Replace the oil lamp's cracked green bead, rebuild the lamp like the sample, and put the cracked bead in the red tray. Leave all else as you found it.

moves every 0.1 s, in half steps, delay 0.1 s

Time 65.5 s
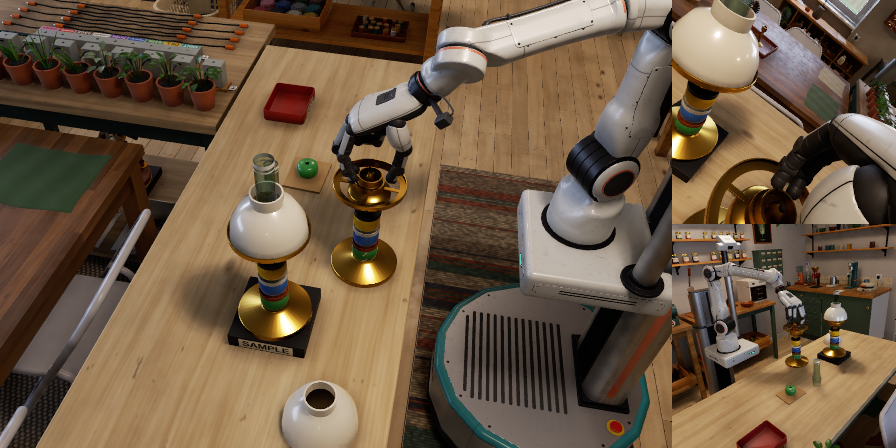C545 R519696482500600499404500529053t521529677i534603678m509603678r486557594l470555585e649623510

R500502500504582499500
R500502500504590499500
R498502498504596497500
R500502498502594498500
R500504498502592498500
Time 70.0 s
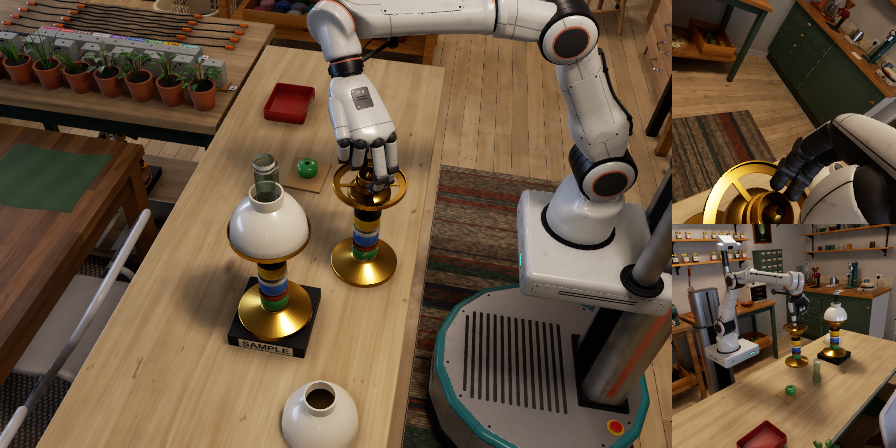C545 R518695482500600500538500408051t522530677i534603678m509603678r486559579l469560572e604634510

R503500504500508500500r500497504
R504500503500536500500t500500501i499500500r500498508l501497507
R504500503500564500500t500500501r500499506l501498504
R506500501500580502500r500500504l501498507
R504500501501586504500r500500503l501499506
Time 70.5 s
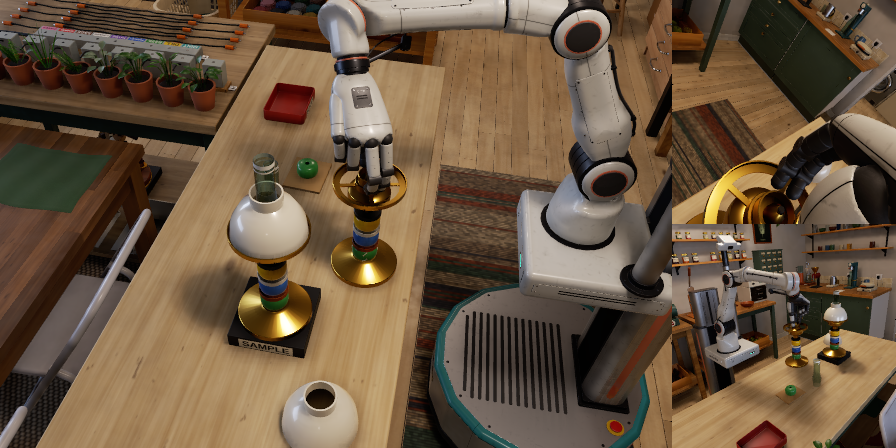C545 R518696483502600501506501400054t521529677i534604678m509604678r486557587l469557578e616629511

R504498501501586504500r500500503l501499506
R504498503501580504500r500500503l500500503
R504500501501576504500r500500503l500500501
R504500501501570506500r500500503
R504500501501562506500
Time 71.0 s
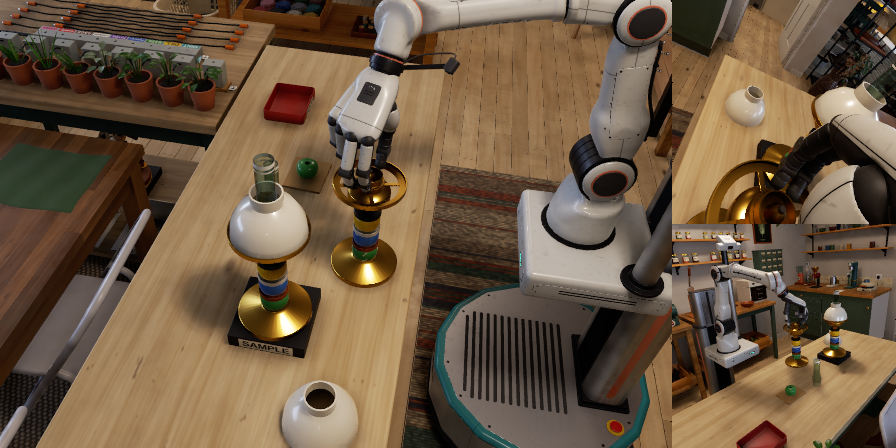C545 R519696483502600500435501424053t521529677i533604678m509604678r486557592l469555584e640624509

R504500499501558504500
R504500499502554502500
R502500502502552502500
R502500502502552502500
R502502500502550502500
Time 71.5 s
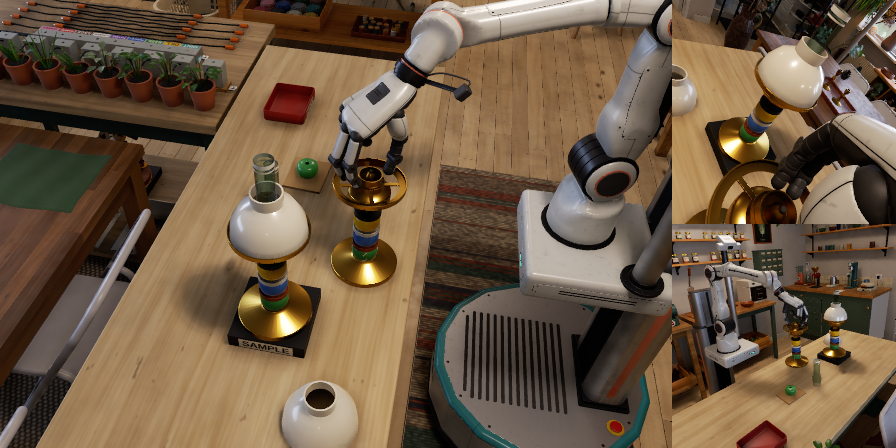C545 R519695483501600499405501468053t521529677i533604678m509604678r486557594l469556584e651624510

R502500500502552502500
R502500500504552501500
R502500500504554501500
R500500500502556502500
R500500500502560500500
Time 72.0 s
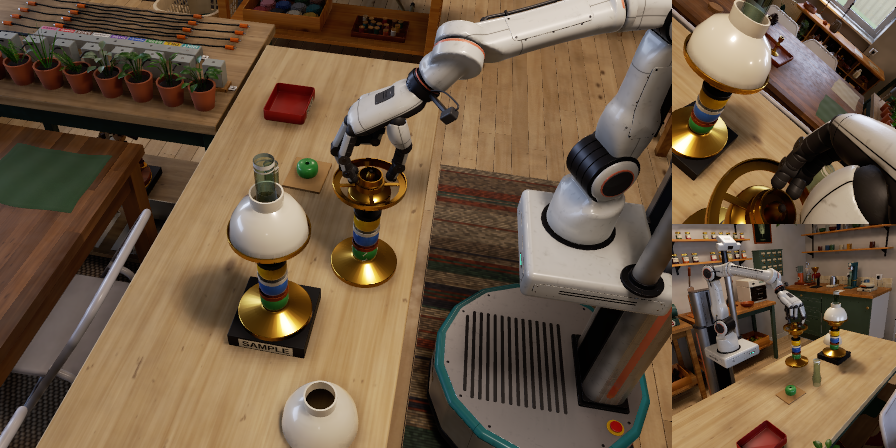C545 R519695483500600499402500518053t521529677i533604678m509604678r486557594l469556584e651624511

R500502500504570499500
R500502500504582499500
R500502500502592500500
R500500500502596500500
R500502498504594497500
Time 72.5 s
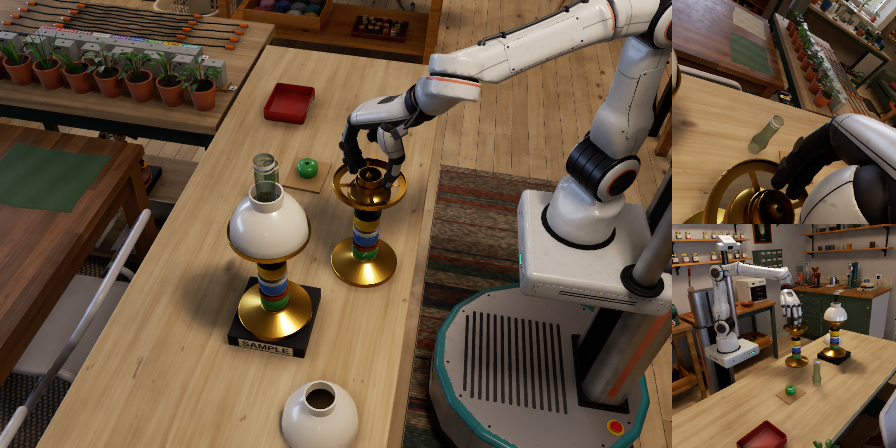C545 R519695482499600499441500580053t521529677i533604678m509604678r486557594l469556584e634624503

R500504498503592496500
R500504498501570496500t500506500i500494500m500495500
R500504500500534498500
Rt500506500i500493500m500495500
Rt500505500i500499500m500501500
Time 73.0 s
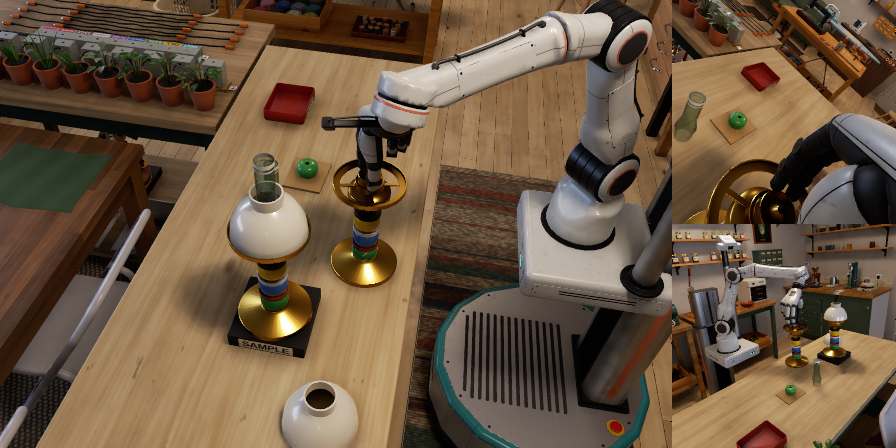C545 R519695482499600500496500600045t521534677i534599679m509600678r486557594l469556584e618629495

R504502501t500505499i500496499m500498499r500500499
Rt501510497i499494498m499495498r500500496l501501497
R504502501500478498500t501513497i499491498m499492498l501501496
R504502503500440498500r500500496
R504500503500414500500t500513497r500500496l501501496
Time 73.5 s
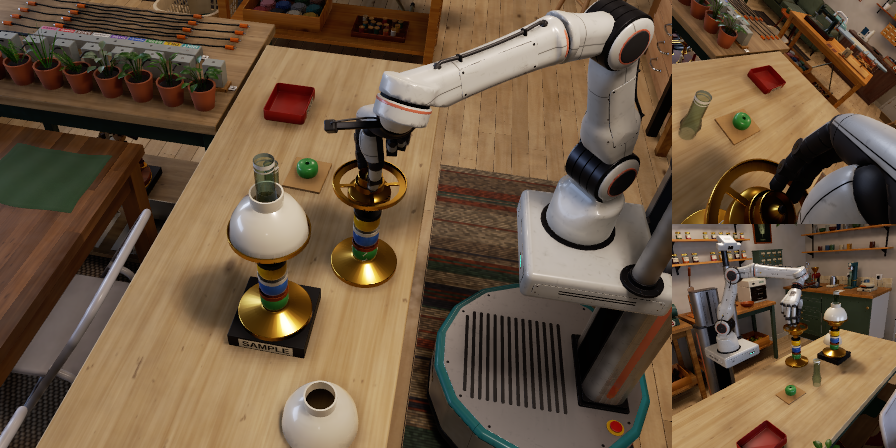C545 R519695482501600500475500597042t522535677i534598678m508598677r486557589l470556581e624627498

R504500503498406502500m500495499r500500496
R504500503498404502500t499514497r500501496l500501497
R504502503496404503500r500501496l500501497
R504502503496408503500
R504502503496424503500t498513497r499501496l500501497
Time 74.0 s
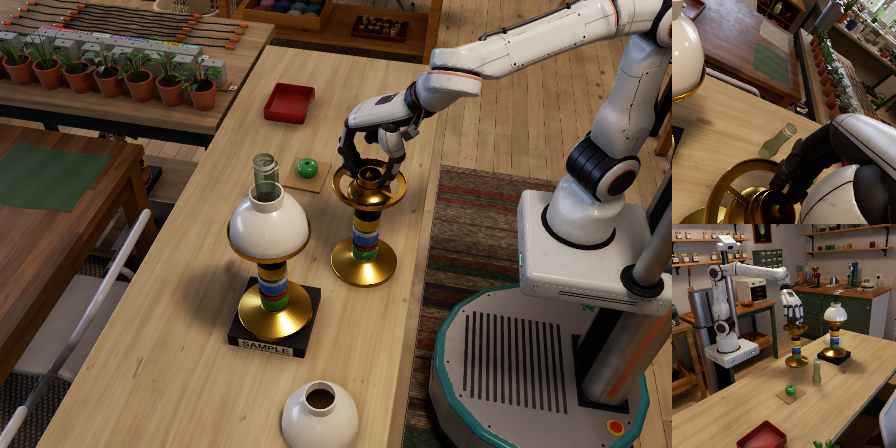C545 R519695482501600501409501541041t523535676i534598678m508598678r487558583l470558576e647623509

R503502504498438502500
R503502504498442502500r499502498l500501497
R503502504496444501500
R503502504496448501500r500502499
R503502504498450500500
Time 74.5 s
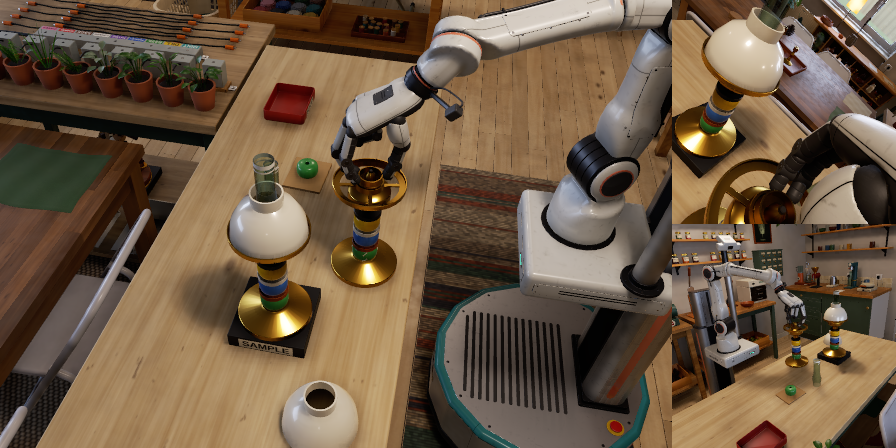C545 R519695483501600501401501487041t522535676i534598678m508598678r486560580l469559572e652624510

R502502502498450500500
R500502502498450500500
R501502504496446501500
R500500502496444499500
R500500502498444498500
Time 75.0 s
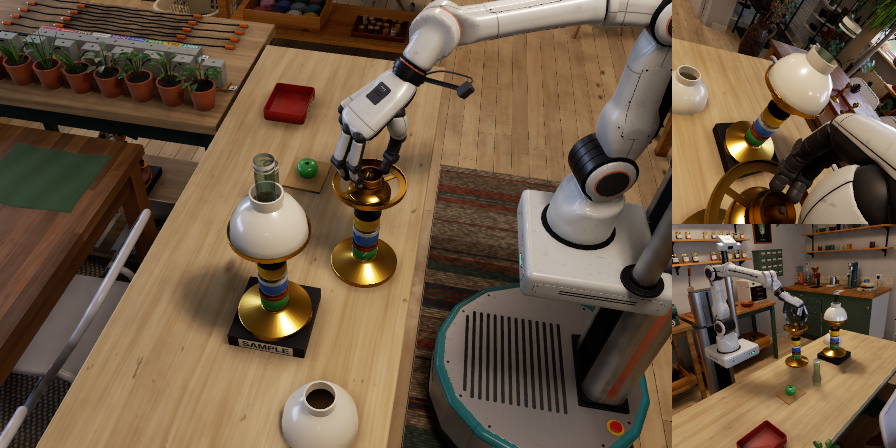C545 R519695483500600501419500441041t521535676i534598678m508598678r486560580l469559572e646623509

R500502502498440498500
R500500502498434498500
R498500502498428498500
R498500502498420498500
R500500500500414498500
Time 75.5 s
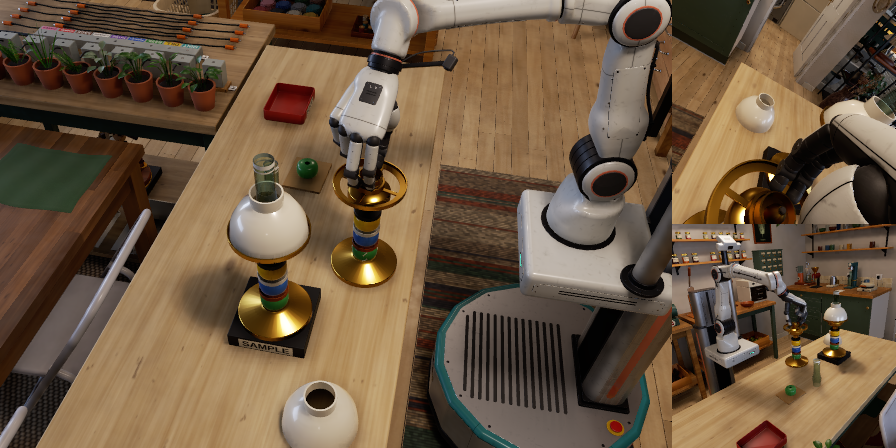C545 R519695483499600500471500404042t521535676i534598678m508598678r486560580l469559572e627626510

R498500500500412498500
R498500500499416496500
R498500500499428496500t499509498i499494499m501497499
R500500498499456496500t499503500i500498500m500499500
Rt499499500i500501500m500501500
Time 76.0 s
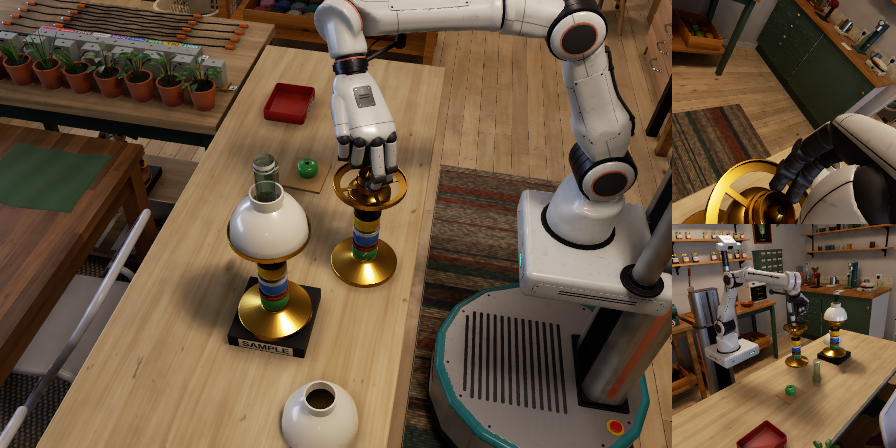C545 R518695483499600500537500407042t522535677i534598679m509598678r486560580l469559572e605634510

Rt499499500m499502500
Rt499498500i500502500m500502500
Rt500498500i500502500m500503500
Rt500496500i500504500m500503500
hold
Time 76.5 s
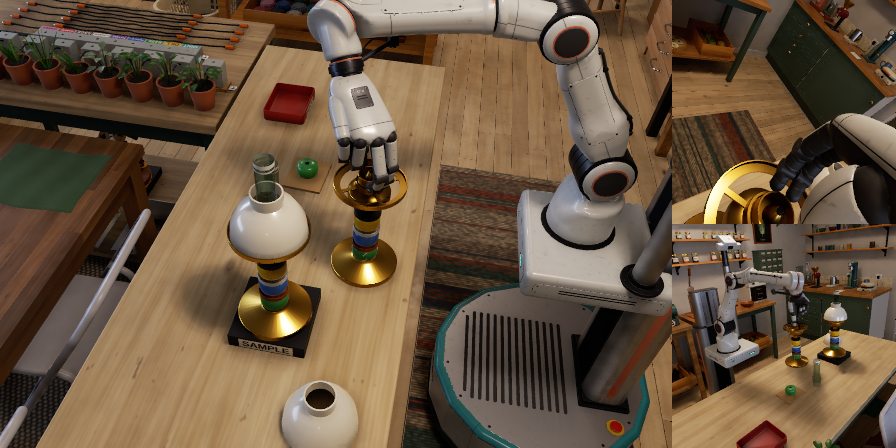C545 R518695482500600500538500407050t521531677i534602679m509602678r486560580l469559572e604634510

Rt500498500m500502500r500499502l501498504
R503502504500508500500r500497509l500498504
R503502504500536500500l501497508
R504500501500564502500r500499504l500499505
R506498501500580502500r500500503l500500504
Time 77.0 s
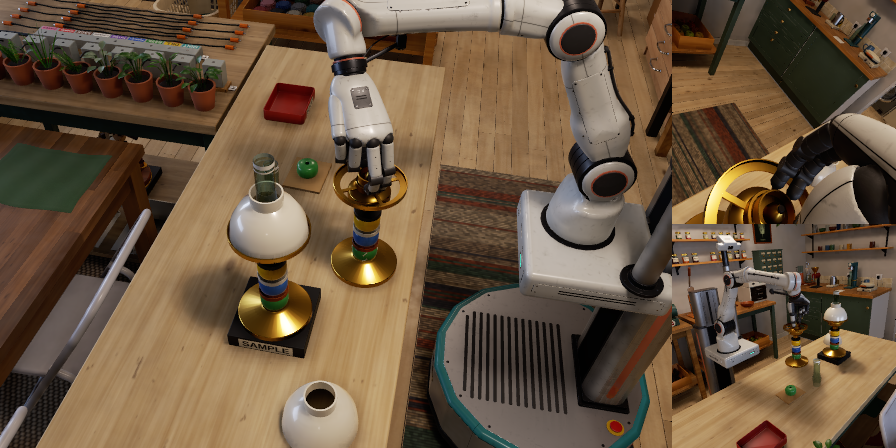C545 R518696483501600501513500401054t521529677i534604679m508604678r486557588l469556580e611631511

R504498503500586502500r500500503l500500502
R504500503501584504500l501500502
R504500501501580504500r500500503l501500502
R504498501501576504500r500500503l501500502
R504498501501570504500
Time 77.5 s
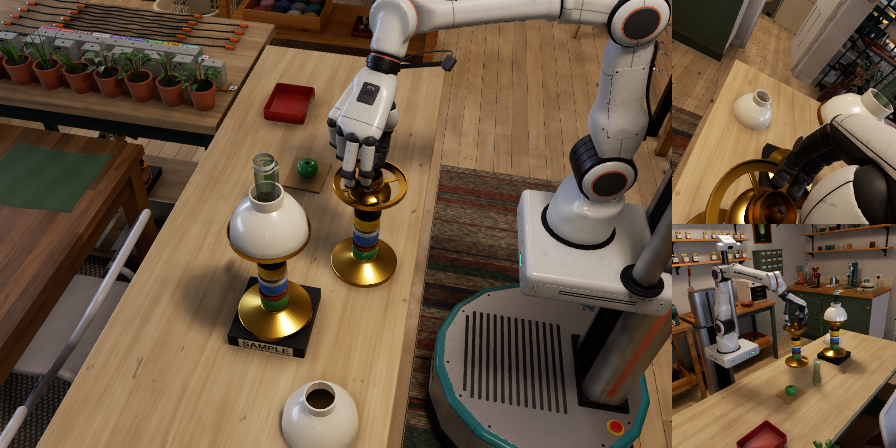C545 R519695483502600500440501420054t521529677i534604679m509604678r486557593l470556583e636624510

R504500499501562506500l500499501
R504500499503558504500l500499501
R504500501503554504500
R502500502503552504500
R502500500502552502500
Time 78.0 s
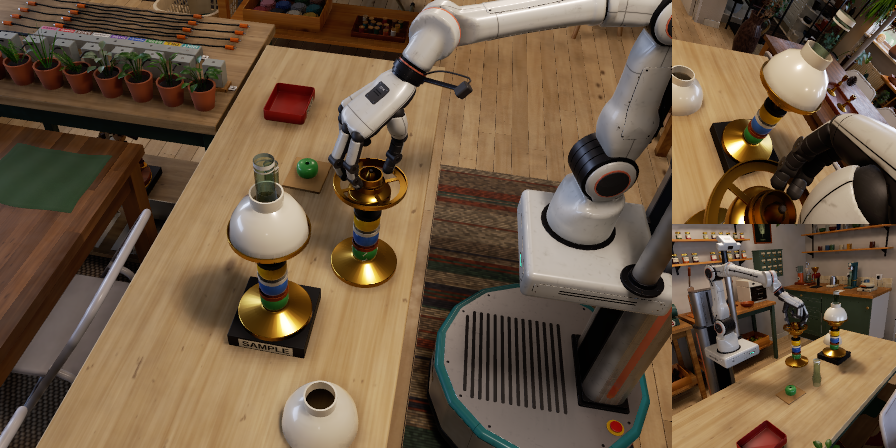C545 R519695483501600500407501463054t521529677i534604679m509604678r486557594l470555584e650624509

R502500500502552502500
R502500500502550502500
R502502500502550502500
R502502500502552502500
R500500502502542500500t500505500i499494500m500495500
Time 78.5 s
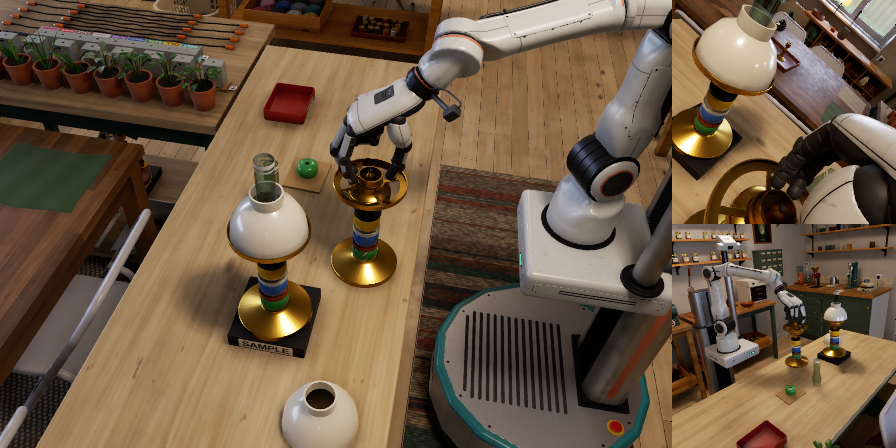C545 R519695482500600499401500512054t521529677i534604679m509604678r486557594l470555584e652624511

R500498502502522500500i499493500
Rt500505500i500493500m500495500
R502502502502500500500t500504500i500498499m500495500
Rt500504500m500495500
Rt500502499i499495499m500499499
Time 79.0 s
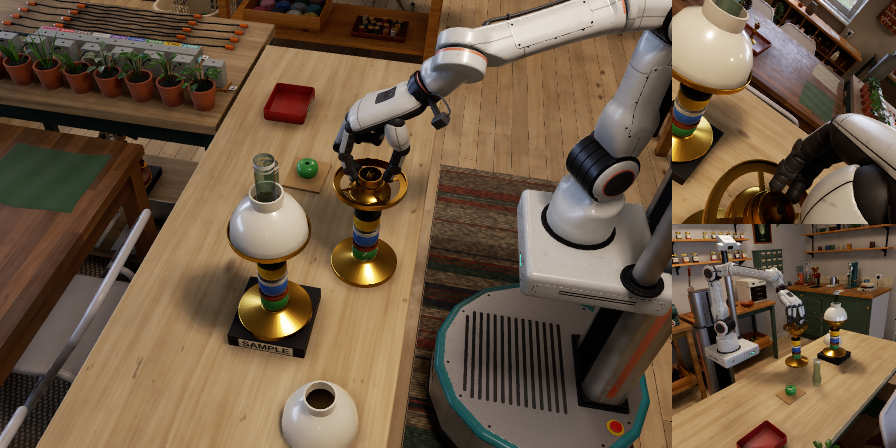C545 R519695483500600500402500522043t521534677i534599678m508598678r486557594l470555584e651624511

R502502502500492500500t500506498i499492499m500498498r500500498l501501498
R502502502500470500500t501512497i499490498m500495497r500500496l501501496
R502502502498452500500t501514497i499490498m500494498r500500496
R502502502498448500500t501513498r500500496l501501496
R502502502498448500500r500500496l501501497
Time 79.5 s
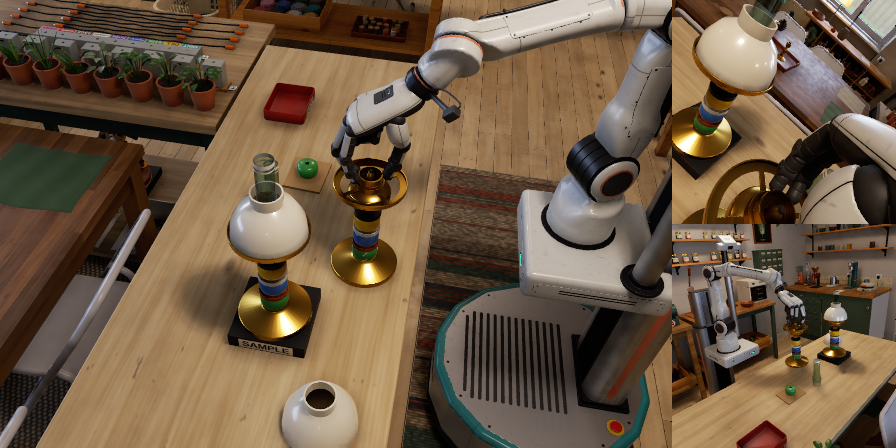C545 R519695483500600501400500492041t521536676i534598678m508597677r486557589l470557580e652624510

R502502502498448500500r500500496l500501497
R502502502498448500500r500501496l500500497
R502500502498448500500r500501496l500501497
R502500502498446500500
R500502502498444500500r499501496l500501497
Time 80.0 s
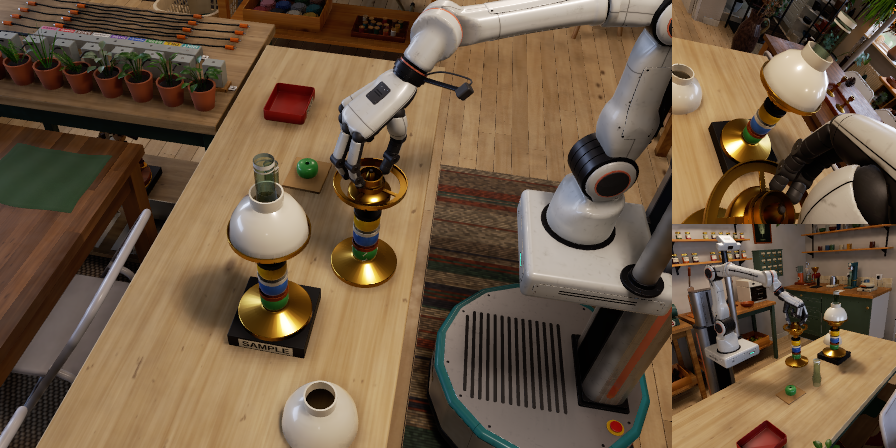C545 R519695483500600501416501445041t521536676i534598678m508597677r486558583l470558575e647623509

R500500502496442499500
R500500502498436498500
R500500502498430498500r500502499l500501499
R500500500498424498500
R500500502498420498500
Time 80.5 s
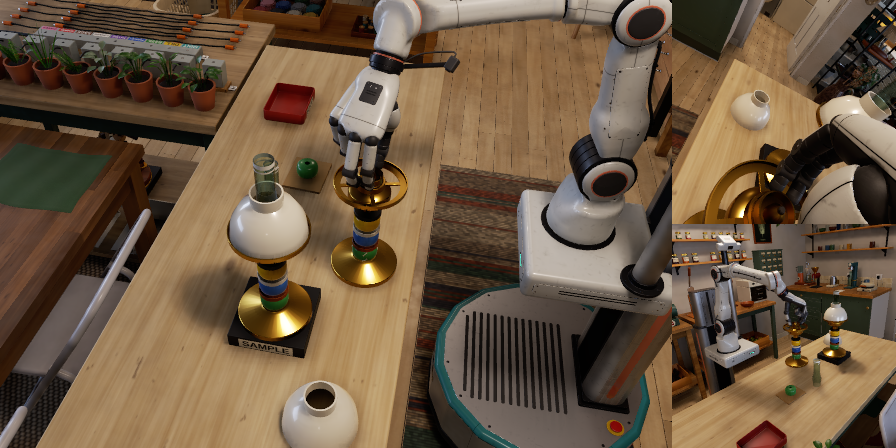C545 R519695483499600501466500406041t521535677i534597678m509597677r486560580l469559573e628625510

R500500500498416498500r499502499
R500500500500416498500
R500500500500420498500
R500500500499444496500
R500500500499476496500
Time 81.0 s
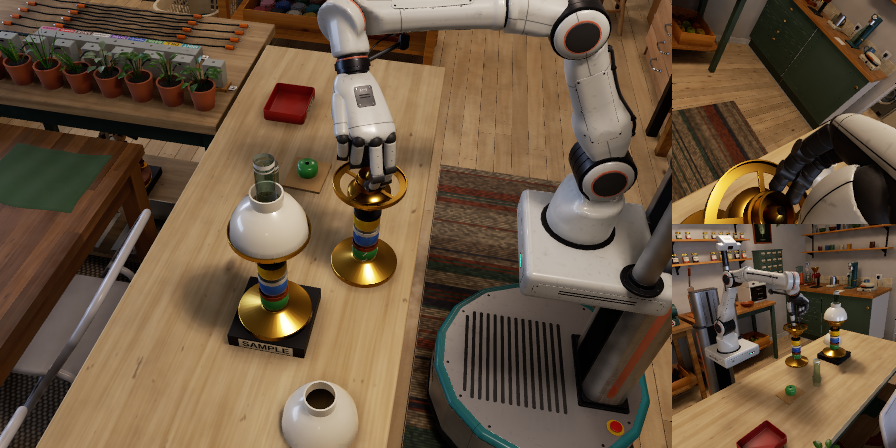C545 R518695483499600499536500407041t521535677i534597678m509597677r485561579l469560572e605633510

hold
R504500501502500498500
hold
hold
R502498502t502520495i498487497m500492498
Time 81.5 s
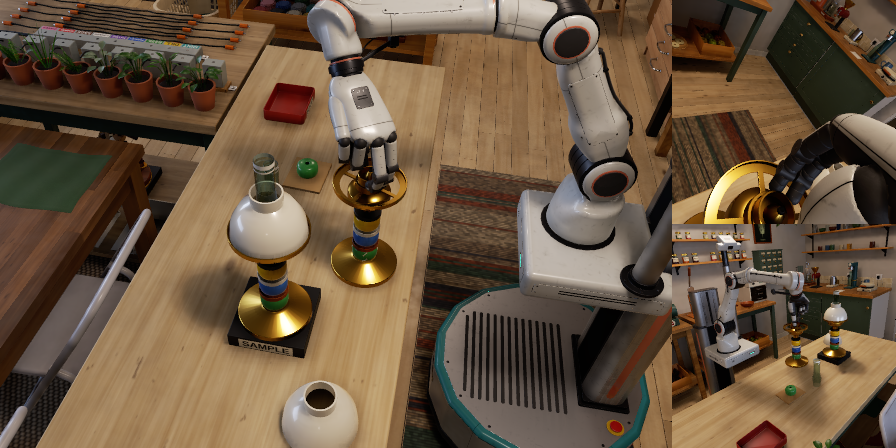C545 R518695482500600500538500407041t521535677i534597678m509597677r485561579l469560572e604634510

R502494502t502522495
R502492502t502523494i498485497m500490497
R504492501
R504492501
R502492502t503523494
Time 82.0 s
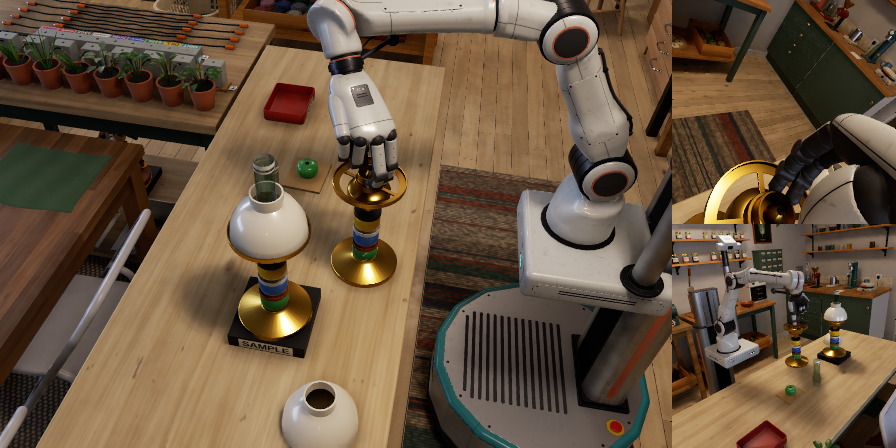C545 R518694483500600500538500407040t521535677i534597679m509596678r485561579l469560572e604634510

R502492502
R502494502
hold
hold
R504494501
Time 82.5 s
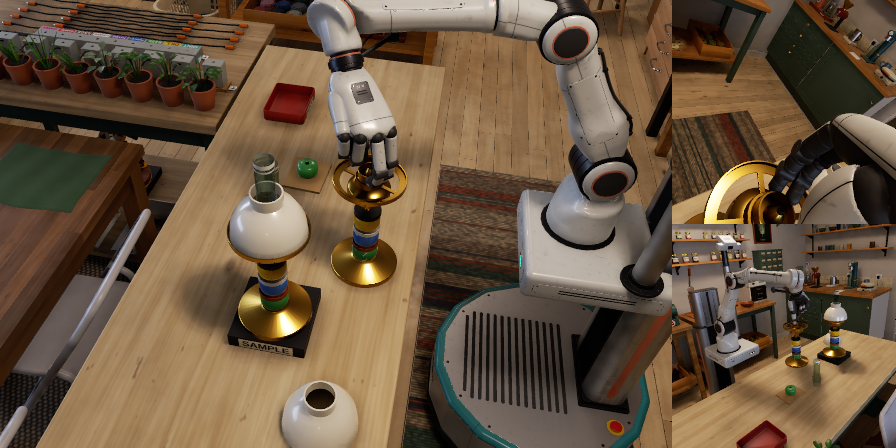C545 R518693483500600500538500407040t521535677i534597679m509596678r485561579l469560572e604634510

R505478505
R506462515500502500500
R509468537500512500500
R514484559500526500500
R519498580500534500500
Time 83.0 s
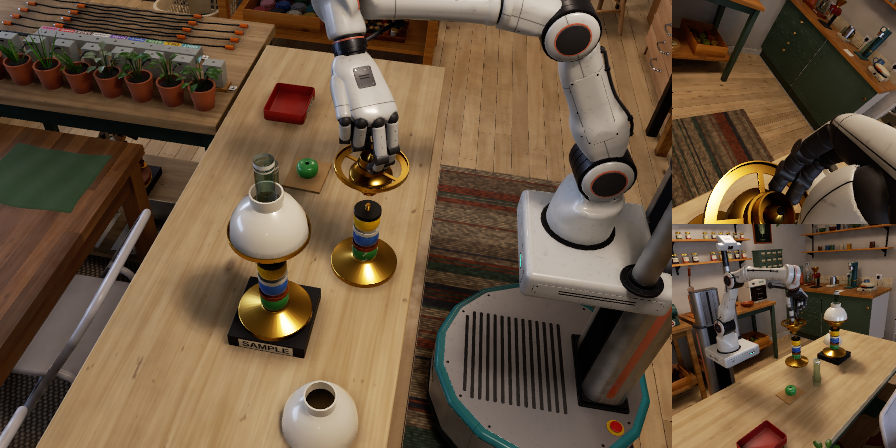C545 R520687490500600500528500404040t521535677i534597679m509596678r485561579l469560572e608632513

R521506594500534500500
R522514602500532500500
R524520600500532500500
R520522586502534500500
R518522572502534502500
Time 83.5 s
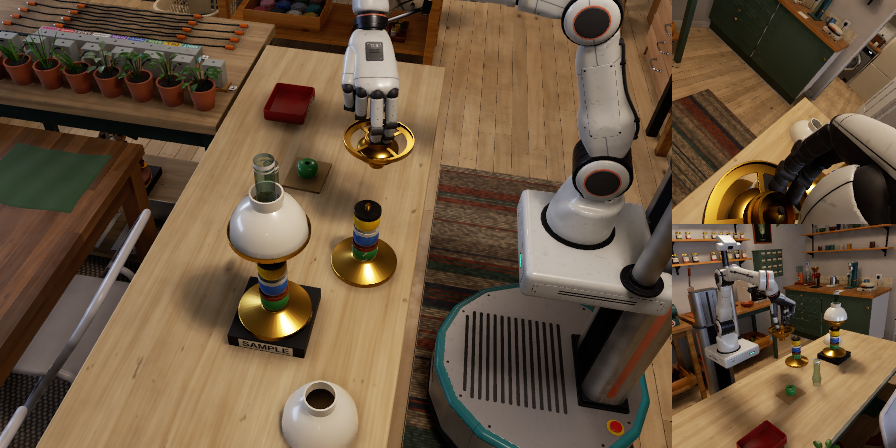C545 R525691516501600499496499400040t521535677i534597679m509596678r485561579l469560572e619628518

R518530570502534502500
R519536580502536500500
R518542586502536500500
R520546588502536500500
R522546588502534500500
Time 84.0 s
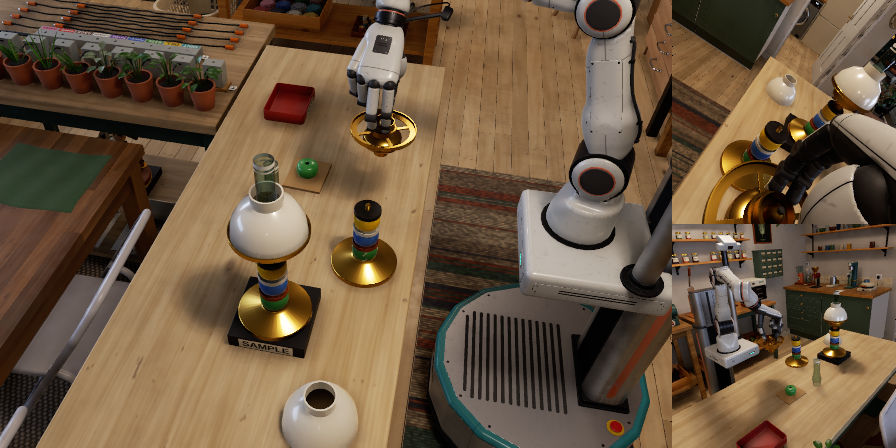C545 R529702538501600499462499407040t521535677i534597679m509596678r485561579l469560572e625627521

R520546586504534501500
R517544578504534501500
R515542567502534502500
R513544555502530502500
R512552547504524499500
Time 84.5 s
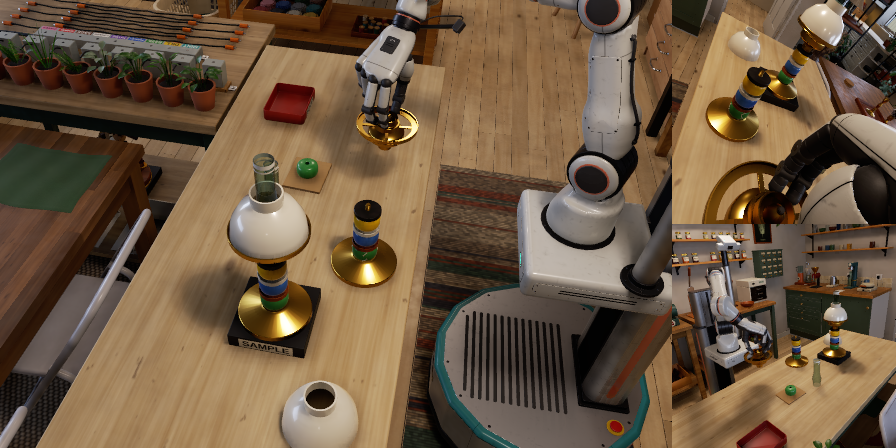C545 R533715559500600499435499424040t521535677i534597679m509596678r485561579l469560572e628627525

R509572539502514500500
R509588533502504502500
R505584520
R503568506
R502546498
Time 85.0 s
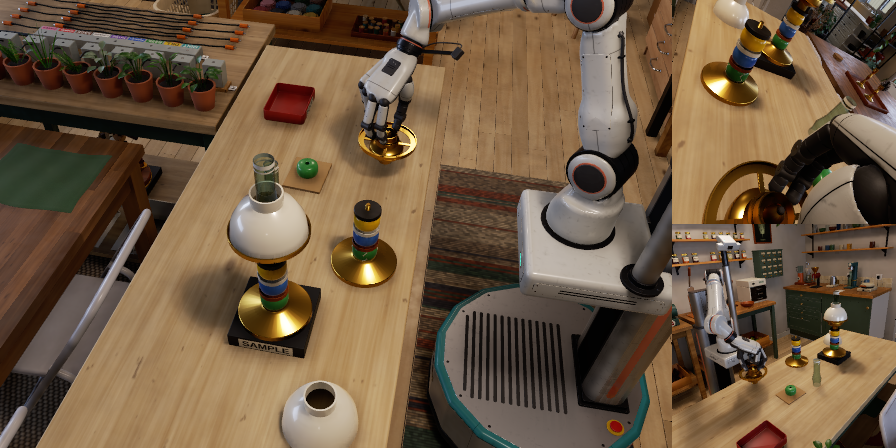C545 R534735566500600499430500429040t521535677i534597679m509596678r485561579l469560572e623629531

R502526498
R499510496
hold
hold
hold
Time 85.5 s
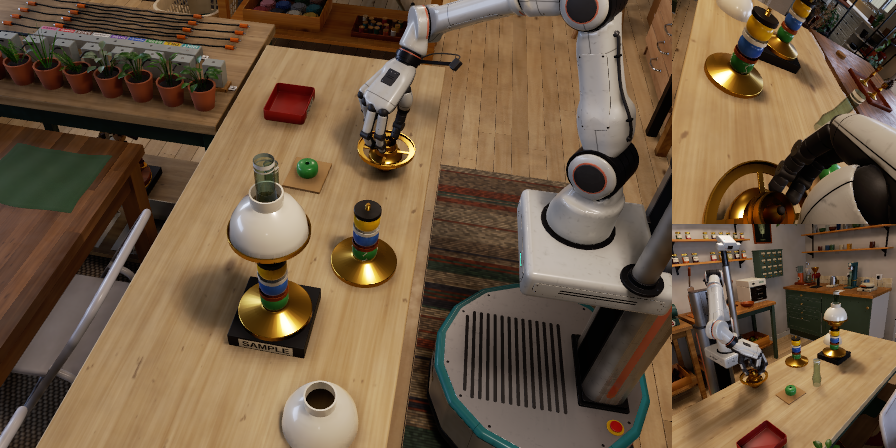C545 R534739566500600500430500428040t521535677i534597679m509596678r485561579l469560572e622630532

R502498500
Rt504523494i498485496m500491497
R500500500
hold
R502502498t502514497i498491498m500495499
R502504498t500502500i500499500m500499500
Rt500499500i500501500m500501500
Rt500499500i500502500m500502500
Rt500499500i500502500m500503500
R502504500t500498500i500503500m500503500
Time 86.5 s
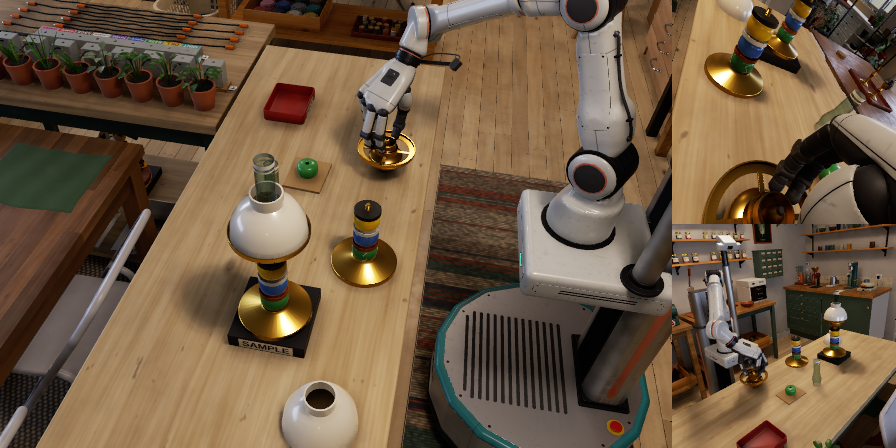C545 R534739566500600500430500428044t522533677i535599679m509598678r485561579l469560572e622630532

R502494500t500493500i500509500m500507500r501498503l500498503
R502472500t500492500i499508499m500507500r501496505l500498504
R501444496t500498500i499502499m500502500r501497509l500497508
R498420486t500496500i499503499m500504500r500500506l500499505
R494412469t500496500i500505500m500506500r499499504l501500504
